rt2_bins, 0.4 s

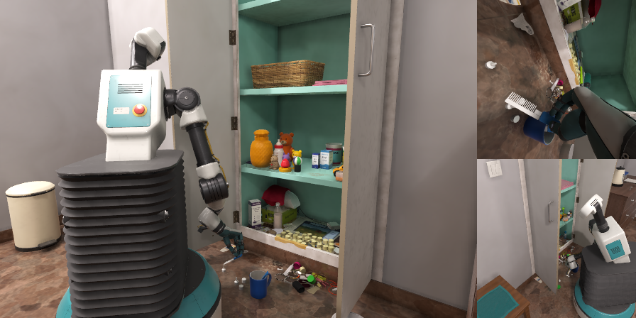R 259 -374 164, -46 -32 -83, 66 -75 -7, 6, tips 14 35 124, 23 57 124, 6 56 125, -10 43 56, -22 42 51. Camera -1030 -253 860, 98 -10 -19, -11 -99 -2

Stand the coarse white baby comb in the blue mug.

0 102 100 168 81 180 101 255 128 128 128 128 128 128 128 128 128 128 128 128 128 128 128
